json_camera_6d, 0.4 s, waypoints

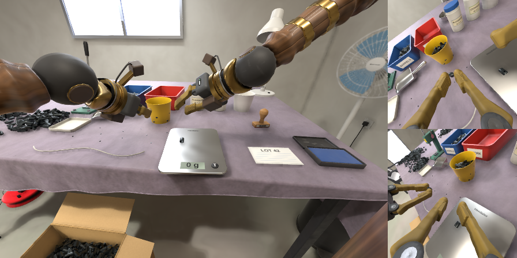R -29 -65 411, -70 26 67, 71 29 64, 22. L -149 -52 413, 18 9 98, 92 33 -20, 9. Camera 1044, 1 -88 -48
{"right": {"position": [-0.029, -0.065, 0.411], "rotation": [0.031, -0.922, 0.386, 0.713, 0.291, 0.637], "gripper": 0.022}, "left": {"position": [-0.149, -0.052, 0.413], "rotation": [0.342, -0.939, 0.030, 0.923, 0.330, -0.197], "gripper": 0.009}}

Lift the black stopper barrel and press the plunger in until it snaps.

{"right": {"position": [-0.032, -0.034, 0.406], "rotation": [0.039, -0.976, 0.215, 0.957, 0.099, 0.273], "gripper": 0.022}, "left": {"position": [-0.149, -0.052, 0.413], "rotation": [0.343, -0.939, 0.034, 0.924, 0.330, -0.194], "gripper": 0.000}}
